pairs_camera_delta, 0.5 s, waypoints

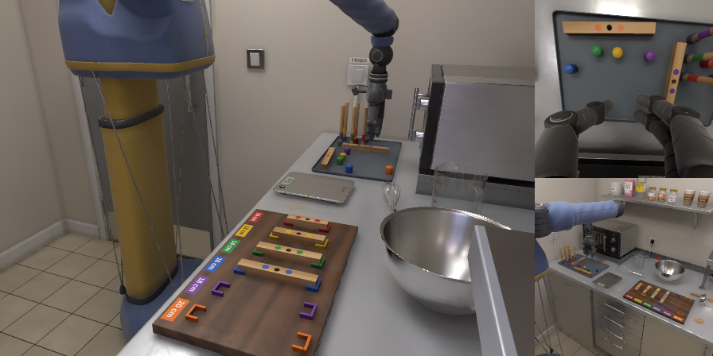R 373 -163 1415, 0 92 39, 36 -36 86, 34, tips 0 -29 176, 15 27 178, -15 27 178. Base. Camera 498, 0 -93 -38

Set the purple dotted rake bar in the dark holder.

position x=+46 y=-23 z=+103 rotation rx=-0.4 ry=+0.5 rz=+0.2 grip=+1 thumb thumb_x=+0 thumb_y=+0 thumb_z=+0 index index_x=+0 index_y=+0 index_z=+0 middle middle_x=+0 middle_y=-1 middle_z=+0 | base forward=+0 left=+0 turn_left=+0.0
